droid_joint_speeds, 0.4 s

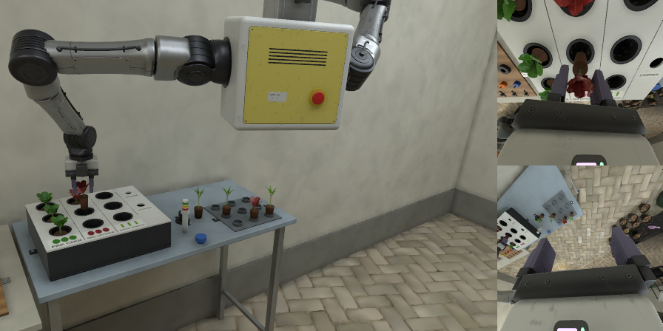R joints 131 37 -112 83 121 -98 41, 545 -248 704, 0 0 -100, 0 -100 0, 94. L joints 47 93 -97 110 68 -42 32, 254 550 187, 1 2 -100, 10 -100 -2, 37. Torso joints 560. Base. Camera -1007 407 706, 90 -29 -33, -29 -96 7

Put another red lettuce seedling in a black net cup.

[0.00, 0.00, 0.00, 0.00, 0.00, 0.00, 0.00, 0.00, -0.14, -0.28, -0.07, -0.31, -0.09, 0.14, 0.09, 0.63, 0.000, 0.000, 0.000, 0.000]
